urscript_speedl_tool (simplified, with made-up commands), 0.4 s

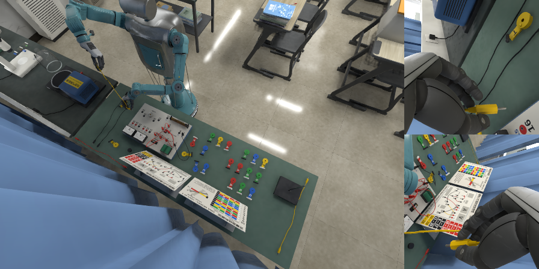R -640 811 770, -25 89 -38, 84 0 -55, 5, tips 15 35 124, 24 55 125, 6 54 125. L -618 1204 732, -14 89 -43, 95 0 -31, 19, tips 15 -30 125, 24 -65 125, 6 -64 125. Base. Camera 1378, -4 92 38, 100 5 0

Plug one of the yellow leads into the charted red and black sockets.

right: speedl(in_tool([0.000, 0.000, 0.000, 0.00, 0.00, 0.00]), a=5)
right: rq_move(255)
right: set_thumb([0.000, 0.000, 0.000])
right: set_index([0.000, 0.000, 0.000])
right: set_middle([0.000, 0.000, 0.000])
left: speedl(in_tool([0.002, -0.003, 0.013, 0.00, 0.00, 0.00]), a=5)
left: rq_move(239)
left: set_thumb([0.001, -0.017, 0.000])
left: set_index([0.000, 0.014, 0.000])
left: set_middle([0.000, 0.018, 0.000])
set_base([0.000, 0.000, 0.000])
